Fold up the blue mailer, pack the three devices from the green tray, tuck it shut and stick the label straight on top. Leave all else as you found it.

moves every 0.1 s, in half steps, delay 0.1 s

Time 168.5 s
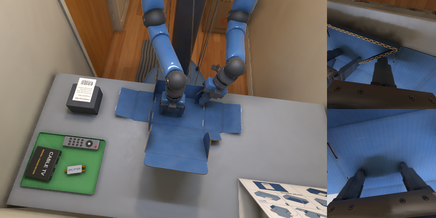C566 R518724345498599486599500487080e498667429 L550717358461590481592536482000e595674447

L485516524
L496508504
hold
L503500491
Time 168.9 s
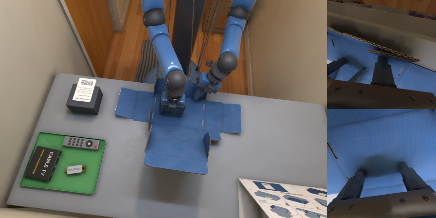C566 R518724345498599486599500487080e498667429 L547719363461590480591536482000e596674449

L516478469
L533454443
L546446433503500500500
L554452433504502499500
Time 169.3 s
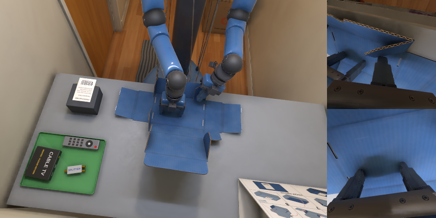C566 R518724345498599486599500487080e498667429 L554710354460590481591537482000e594674441

L558462431
L560472427503500500500
L557478424506500500500
L554482419
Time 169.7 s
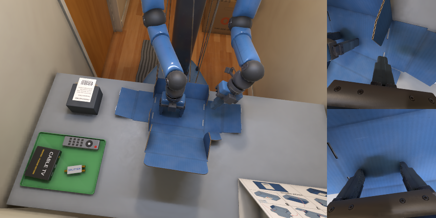C566 R518724345498599486599500487080e498667430 L566703339460590484591537482000e594670425

L541494412
L524506406504500499500
L511514402
L503520402501500499500
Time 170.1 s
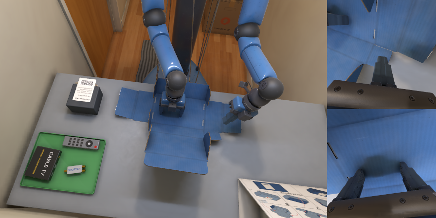C566 R518724345498599486599500487080e498667430 L572702322460591486591537483000e596662405

L496534412501500499500
L486550428
L474570452
L469578481500500500500
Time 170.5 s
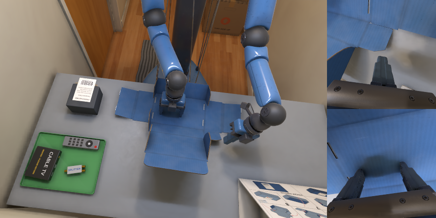C566 R518724345498599486599500487080e498667430 L570711305461591488591537483000e595652390

L481544520
L497504555504500499500
L508496578517502497500
L510514593528506497500
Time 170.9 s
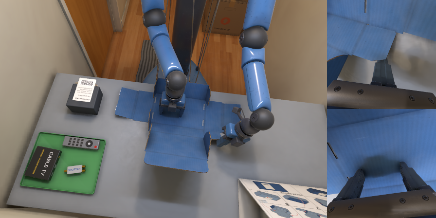C566 R518724345498599486599500487080e498667429 L568716314461592493592537484000e594657397

L500522589521504498500
L487530588507500498500
L460522576489498500500
L436508558476496502500
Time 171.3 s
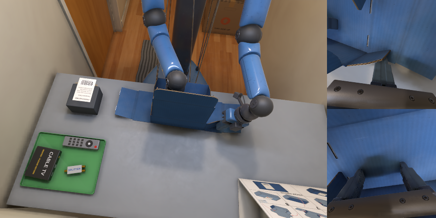C566 R518724345498599486599500487080e498667430 L566718333462592496591537485000e594667414

L428490531470494502500
L431492508469494503500
L435500484472496503500
L437510467475496503500
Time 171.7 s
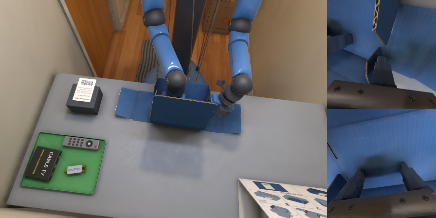C566 R518724345498599486599500487080e498667429 L552716337461589476592535481000e591671429

L448520458484496502500
L464524460
L480518472
hold
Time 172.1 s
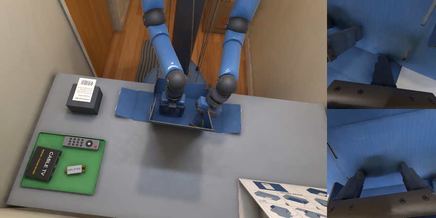C566 R518724345498599486599500487080e498667430 L542720329461586466592534480000e588670425

hold
L504500501
L519482515503502500500
L537464533506502500500
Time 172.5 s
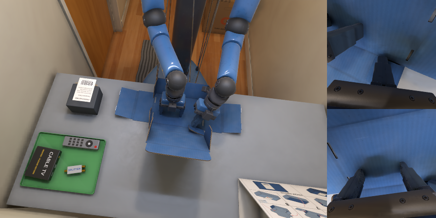C566 R518724345498599486599500487080e498667429 L543719330460586467592534479000e589671426

L549462542511502500500
L556468543520506500500
L549460536524508498500
L539448532525506497500
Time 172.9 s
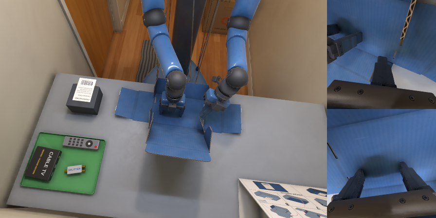C566 R518724345498599486599500487080e498667429 L555708341460589479591536480000e592672430

L527444538527506495500
L519450541523514497540
L509472525499544496540
L503494506474578495540
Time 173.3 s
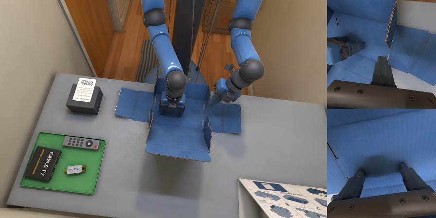C566 R518724345498599486599500487080e498667429 L560698349461592494590536475000e593671427

L499502496466592495540
L500502494463592495540
L500502494462594494540
L500502494462594494540
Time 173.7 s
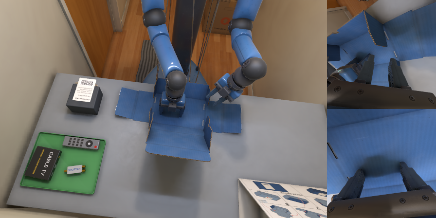C566 R518724345498599486599500487080e498667429 L560698349462592496544514411055e593671426

L500502494462594496539
L501504496465588496500
L501504496479552496500
L500502494493518499500
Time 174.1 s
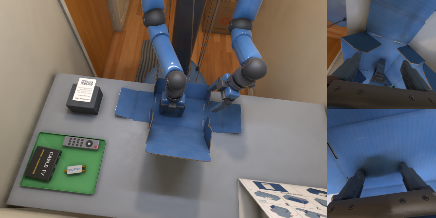C566 R518724345498599486599500487080e498667429 L560698349462592496487490401094e593671426

hold
hold
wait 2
L499504496
hold
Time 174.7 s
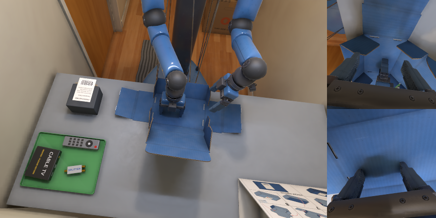C566 R518724345498599486599500487080e498667429 L560698349461592496485489402094e593671426

hold
hold
L501518499496500501500
L500528497490500502500
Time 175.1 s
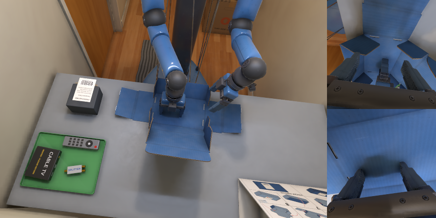C566 R518724345498599486599500487080e498667429 L560700350461592493485487402094e593671427

L498522482490500502500
L497512466493500502500
L497516458494500500500
L495518456493500499500
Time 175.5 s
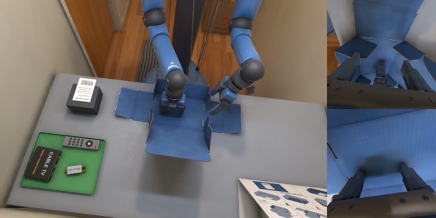C566 R518724345498599486599500487080e498667429 L559701343460591488485481403093e593671426

L495522459489500500500
L495522462489500500500
L498524476501500499500
L500524492516500498500
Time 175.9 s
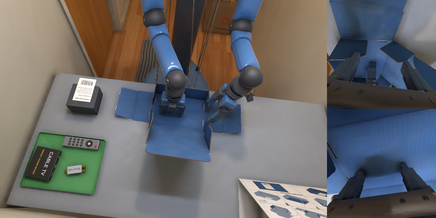C566 R518724345498599486599500487080e498667429 L558704337460591487486480403092e592670422

L503518508523500497500
L505512524523500497500
L505512530521500495500
L505514527520500494460
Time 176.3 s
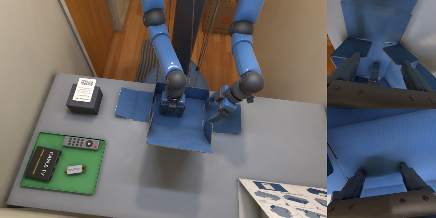C566 R518724345498599486599500487080e498667429 L558704341462592499485493401093e592668418

L500516517514500497460
L499520507506500500460
L500520500501500499460
L501520499503500497465
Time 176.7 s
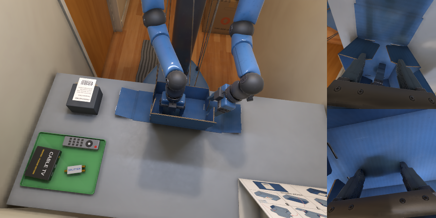C566 R518724345498599486599500487080e498667429 L559705344463593505485499401054e592668418

L501518499504500499500
L500518497506500500500
L500520497
L500524497
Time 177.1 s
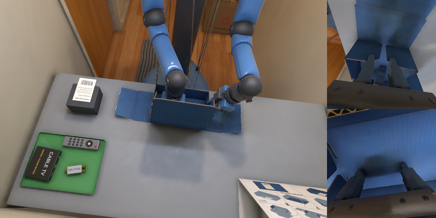C566 R518724345498599486599500487080e498667429 L559707344462592507485501401032e591668417

L500524497504500499500
hold
hold
R503486511 L501522496
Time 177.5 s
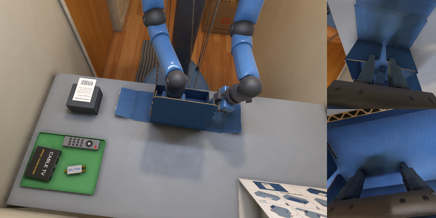C566 R518724345498599485599500487080e498667429 L559707344462592508485502401031e591668417

R505444524501502499500
R506412523
R502408524500502500460
R478424523497502500460
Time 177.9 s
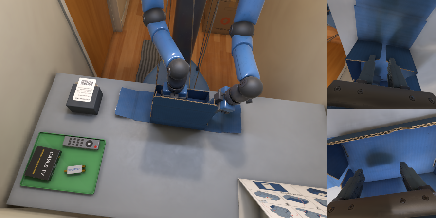C566 R518706352498599485599500485080e498669433 L559708344462592508485502401030e592668417

R451446522496502499460 L500522497
R425468522493500496500
R407484521491500497500
R400496514490500499460
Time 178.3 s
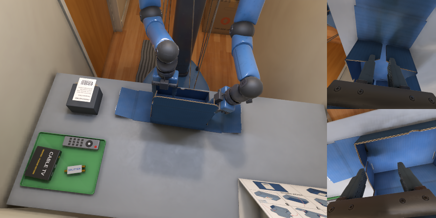C566 R504699357500598479599497485056e492671442 L559708344462592508485503401030e592668417

R400502509489500497460
R400506506490500496460
R401510502490500496460
R401512499490500499500
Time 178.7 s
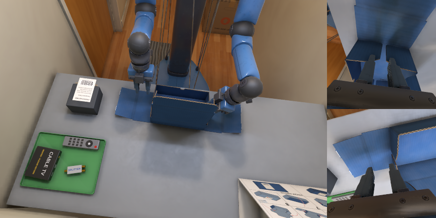C566 R481700360503596471599492486021e488673450 L559708344462592508485503401030e592668417

R401514499490500499500
R407528499489500497500
R415546501489500497500
R432566507489500497500
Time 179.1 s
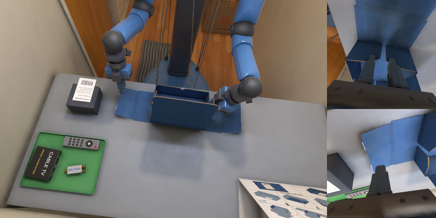C566 R461706361506593463599489487000e485673453 L559708344462592508485503401030e592668417

R449578506490500499500
R476578502494500500500
R500568497
R511540494
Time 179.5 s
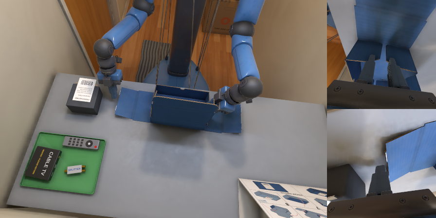C566 R455722362507591458598487488000e486674457 L559708344462592508485503401030e592668417

R514512494500500497500
R517486494500498486500
R523468494498494476500
R530464490498494476500
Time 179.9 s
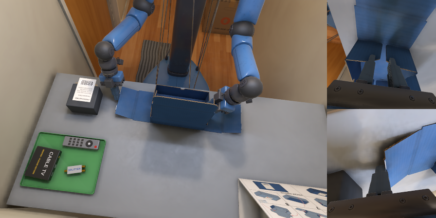C566 R457719362516589457597478490000e485674457 L559708344462592508485503401030e592668417

R535464490500496480500
R539468488500498489500
R542476488
R547500489
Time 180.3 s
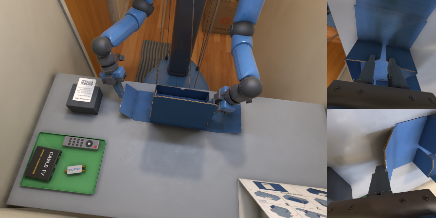C566 R466711360525587456595469492000e485674456 L559708344462592508485503401030e592668417

R549516489
R552488489
R559458488
R569446483494500506500
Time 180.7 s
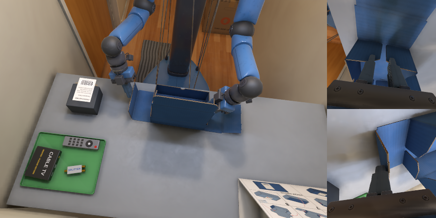C566 R478705359524587456595470492000e487674457 L559708344462592508485503401030e592668417

R578452483489504514500
R583466486489506520500
R580482486490508524500
R572498486496508527500
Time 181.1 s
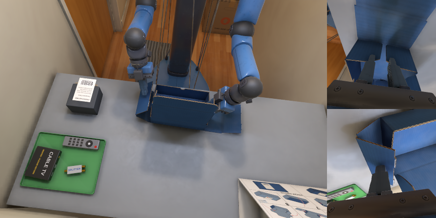C566 R493699357509586449598484489000e489674461 L559708344462592508485503401030e592668417

R562508488502506527540
R552518486505506524540
R538520490506506523540
R514512491504504515540
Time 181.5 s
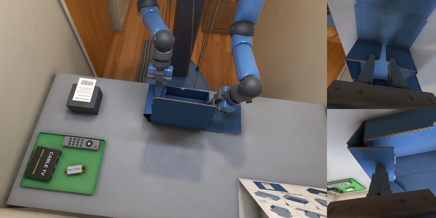C566 R505701355488586451599504484000e491674457 L559708344462592508485502401031e592668417

R491504494502502507540
R479500496501500501540
R477502498500500500540
R479504499500500500528
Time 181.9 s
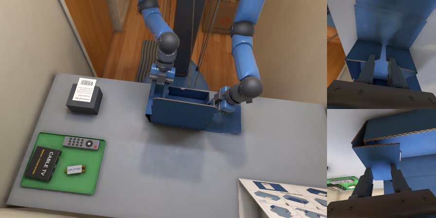C566 R501701355485586451598508483055e491674457 L559708344462592508485502401031e592668417

R483504497
R490504496
hold
hold
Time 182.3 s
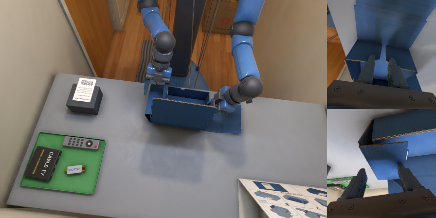C566 R499701356485586451598507483069e490674458 L559707344462592508485502401031e592668417

hold
R500512494498496487500
R499518496497494475500
R499520496498492470500
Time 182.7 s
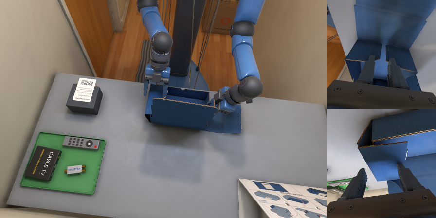C566 R499703356497586449599495486069e490674460 L559708344462592508485502401030e592668417

R503520497498494473486
R513516496500498489500 L499522499
R521512493502502507484
R518524493503504520500
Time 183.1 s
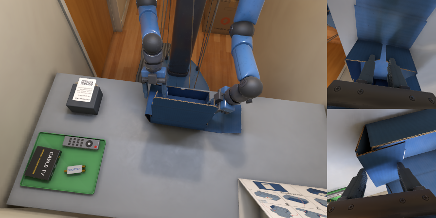C566 R501705356503586449599489487057e489674462 L559708344462592508485502401030e592668417

R508538494503506523493
R504546493509504514500
R504550496513500504486
R503548494513500498500
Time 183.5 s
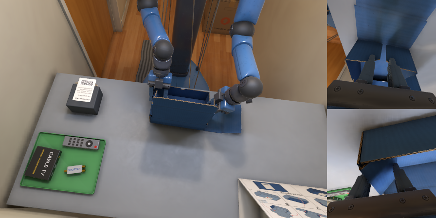C566 R502715355492589455599500484038e490674459 L559708344462592508485502401031e591668417

R504546496513500496490
R500534494510500498490
R496526496506498500490
R491520497503500500490
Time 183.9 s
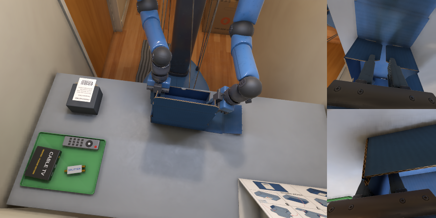C566 R501719355493591459599500484026e490674457 L558708344462592508485502401031e591668417

R491516497501500499490
R491512497501500501477
R491510497501500501500
hold
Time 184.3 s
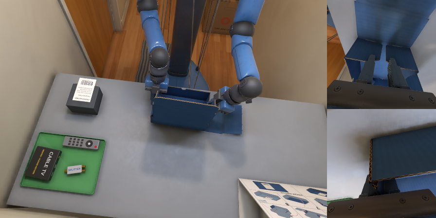C566 R500720356494591459599499484015e490674457 L559708344462592508485502401031e592668417

hold
hold
hold
hold
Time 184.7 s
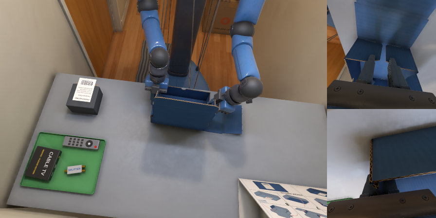C566 R500720356494591459599500484014e490674457 L559708344462592508485502401031e592668417

hold
R499516496501500501508 L517486503486500500497
R501526496 L531454505476494502500
R503534497 L521460504497460500497
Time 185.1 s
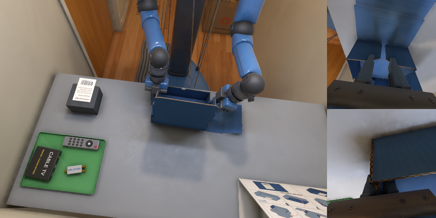C566 R500721355493591459599500484014e490674458 L562703345461592498487493401034e593670422

R501542499 L507486498525424502500
R501546499 L500502494537410505500
R500546497500500500508 L501504493541406506497
R501542496497500500508 L500504494541406506500
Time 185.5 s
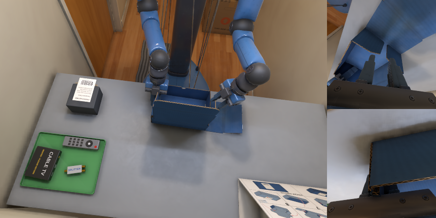C566 R500723356494592462599500484015e490674456 L563700346461592495556520420031e593670424

R500540494 L498504493540406505497
L498504493540406505497
R500538494 L506504491537414505497
L541504487517446503500
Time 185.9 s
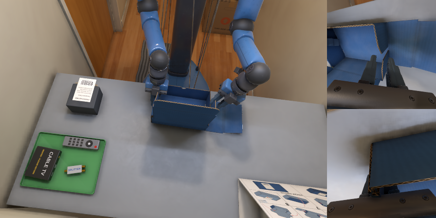C566 R500723356494592462599500484015e490674456 L564700346461592494589536474025e594670424

L578504483493478499500
L593504482482492496497
L594508480482496496497
L592520480482496496500
